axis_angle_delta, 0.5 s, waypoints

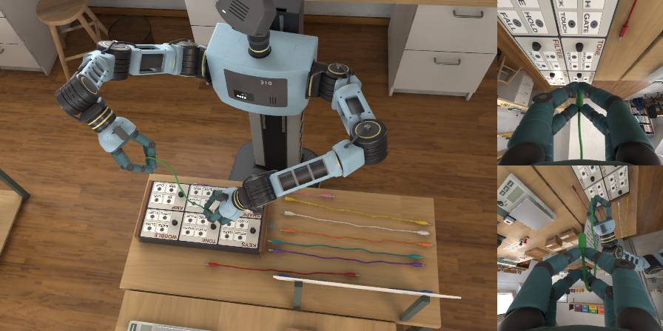R 546 -138 459, 24 61 -75, -92 38 1, 2, tips 19 -5 131, 19 13 131, -19 5 130, -19 -6 130. L 518 -28 182, 9 -66 -75, 99 14 0, 0, tips 19 3 131, 19 -7 133, -19 -10 130, -19 8 130. Base. Camera 965 296 1383, -45 -19 -87, -26 96 -8

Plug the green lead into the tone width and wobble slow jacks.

right position: -0.6 -2.4 1.3; rotation: -0.90 -0.01 0.43 0.1; gripper: 0.0; thumb: 0.0 0.9 -0.4; index: 0.0 -1.4 -0.6; middle: 0.0 -1.1 -0.6; ring: 0.0 1.1 -0.6
left position: 0.2 -7.9 -1.2; rotation: -0.34 -0.81 -0.48 0.6; thumb: 0.0 -0.9 -0.4; index: 0.0 1.6 -0.8; middle: 0.0 1.0 -0.4; ring: 0.0 -1.1 -0.5
